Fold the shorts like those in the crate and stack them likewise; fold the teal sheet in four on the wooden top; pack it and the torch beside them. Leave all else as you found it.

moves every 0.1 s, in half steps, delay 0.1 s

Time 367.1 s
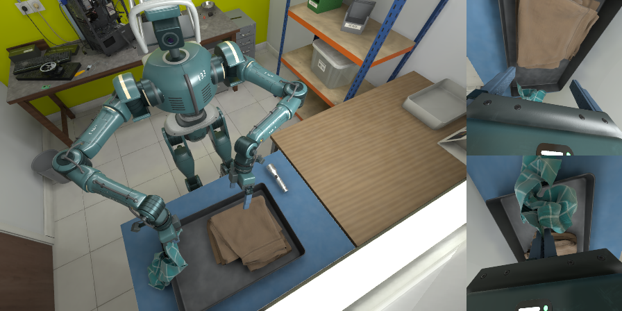C557 R436703292512597477458526587003e362642339 L494696330486589457541466416110e550644411

R483416505486500494500 L509482516498502507500
R488416516483500492500 L511480516496502507500
R491414521483500492500 L509478516496504507500
R493414521483500492500 L509478516496504509500
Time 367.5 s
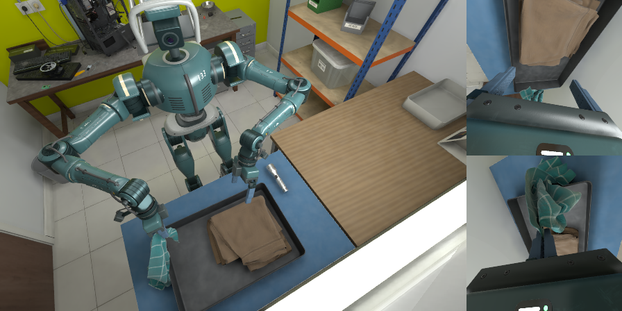C557 R432684294517593467460537584003e354637343 L496692333481587455541465416110e555644416

R493414519481500493500e470472521 L509476516496504509500
R493414521481500493500 L511476516496502507500
R494414522483500490500 L509476516498504507500
R493414521483500490500 L509476516498504507500
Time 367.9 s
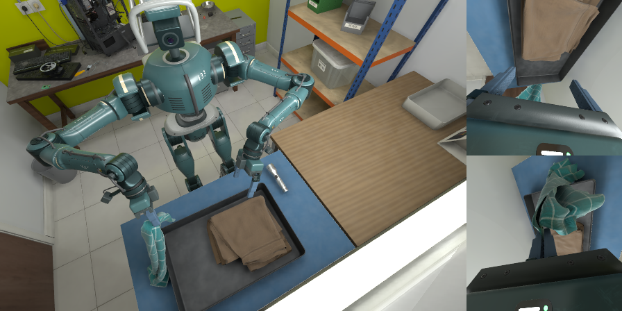C557 R430665298522587455462550578003e348632347 L498687337475585453541465416110e558644422

R498420521481500491500 L509478516496502507500
R505422526479500491500 L511478516496502507500e516492527
R507424527479500491500 L511478516498504507500
R509426526478500489500 L511476516498504507500
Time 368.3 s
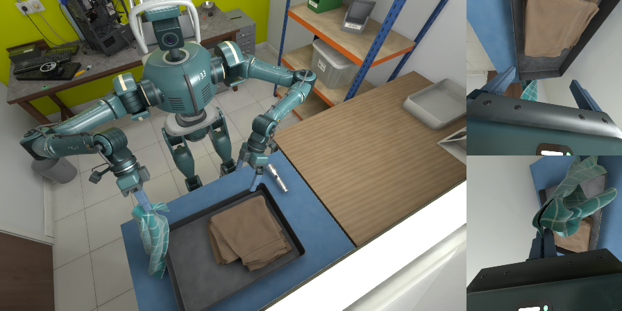C557 R430648303528578443466563570003e344628350 L500682340469582452541466416110e561643428

R509426526478500489500 L509476516496502507500
R507424527478500489500 L509478516496502507500
R507424527478500489500e498476509 L509478516496504507500
R507430525481500491500e502474508 L508478514498504507500
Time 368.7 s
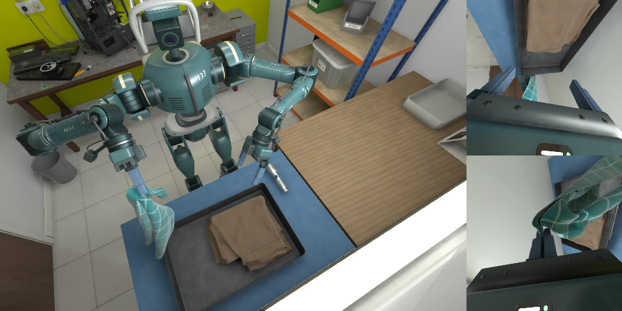C557 R432631309533565432471576559003e344625351 L502677344464579450541466416110e564643433

R506456515488500495500 L505486509
R504486505
L500500500
hold
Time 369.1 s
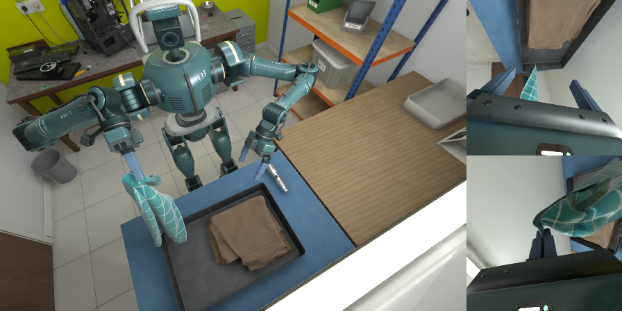C557 R433622313536558426475582552003e344621352 L503674346461577450540466415110e565643436

hold
hold
hold
hold
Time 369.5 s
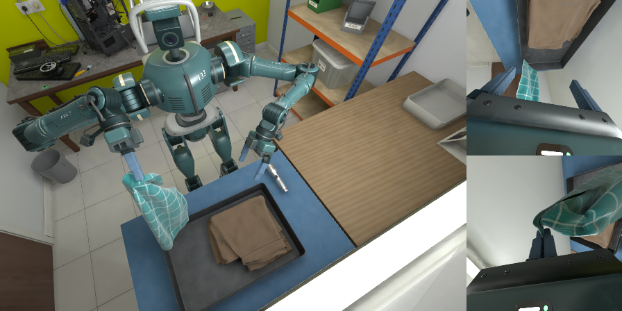C557 R433622313536558426475582552003e344621352 L503674346461577450541466415110e565643436

hold
hold
hold
hold
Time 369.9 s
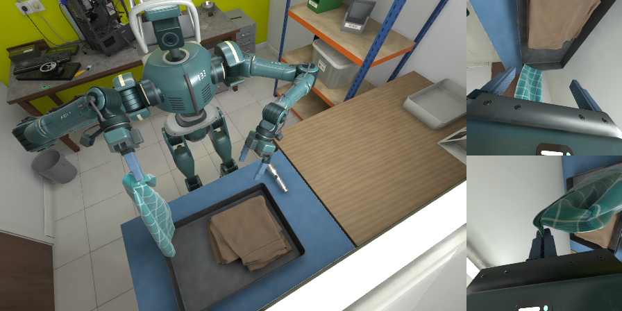C557 R433622313536558426475582552003e344621352 L503674346461577450541466415110e565643436

hold
hold
hold
hold
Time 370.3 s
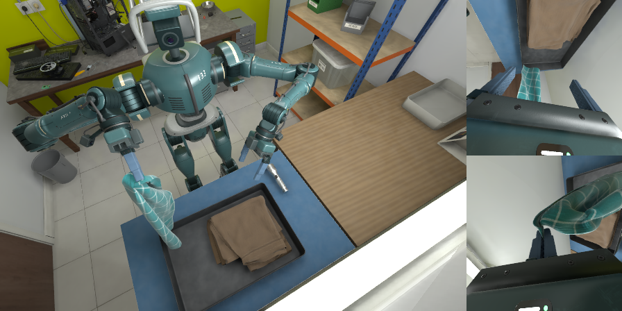C557 R433622313536558426475582552003e344621352 L503674346461577450541466415110e565643436

hold
hold
hold
hold
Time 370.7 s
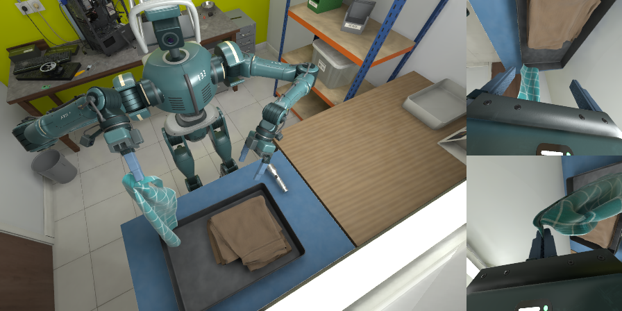C557 R433622313536558426475582552003e344621352 L503674346461577450541466415110e565643436

hold
hold
hold
hold
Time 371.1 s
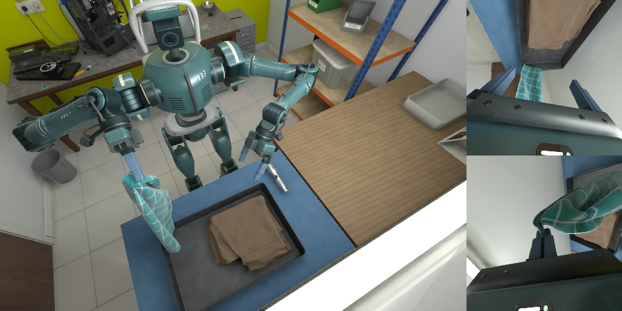C557 R433622313536558426475582552003e344621352 L503674346461577450541466415110e565643436

hold
hold
hold
hold
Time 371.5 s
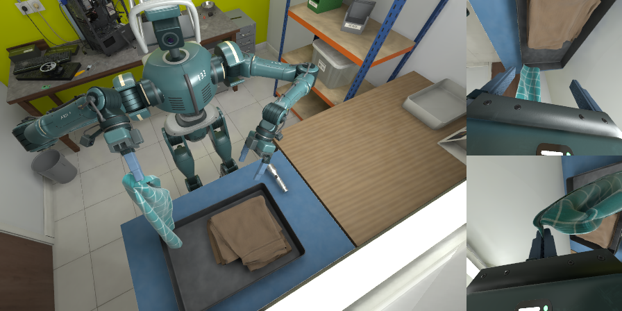C557 R433622313536558426475582552003e344621352 L503674346461577450541466415110e565643436

hold
hold
hold
hold
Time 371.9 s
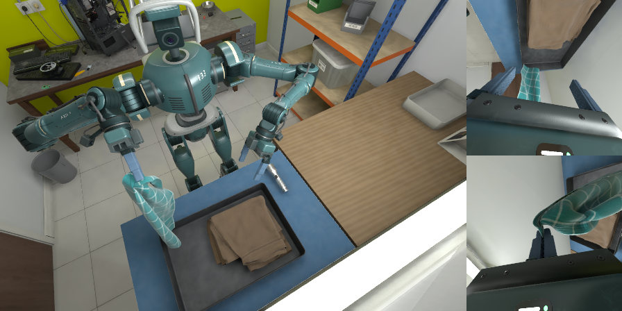C557 R433622313536558426475582552003e344621352 L503674346461577450541466415110e565643436

hold
hold
hold
hold
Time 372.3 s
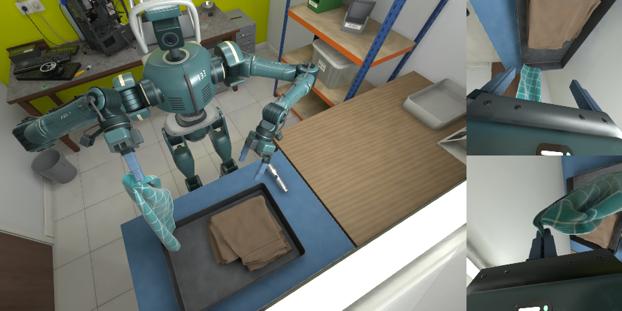C557 R433622313536558426475582552003e344621352 L503674346461577450541466415110e565643436

hold
hold
hold
hold
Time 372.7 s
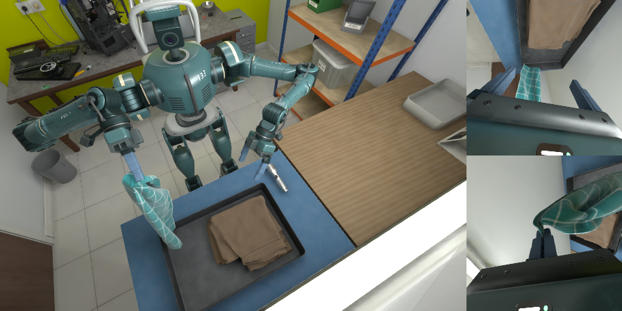C557 R433622313536558426475582552003e344621352 L503674346461577450541466415110e565643436

hold
hold
hold
hold
